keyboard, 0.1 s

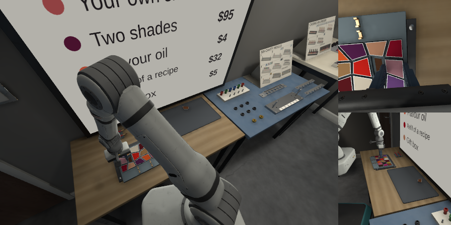R -250 750 328, 0 100 0, -88 0 -47, 35. Base. Camera 774, 0 74 67, 100 0 0

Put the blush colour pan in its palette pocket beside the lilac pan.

> s1 z21
